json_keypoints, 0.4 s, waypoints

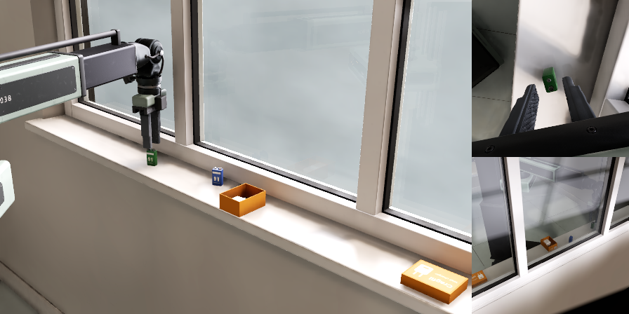R 672 -326 72, 0 0 -100, 92 -39 0, 35. Camera -920 -560 628, 94 0 -35, 0 -100 1
{"arm": {"points": [672.3, -326.4, 191.5, 646.6, -315.4, 71.6, 697.5, -336.8, 71.4]}}

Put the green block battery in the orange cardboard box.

{"arm": {"points": [672.4, -326.5, 170.9, 646.8, -315.2, 51.0, 697.4, -337.3, 50.8]}}
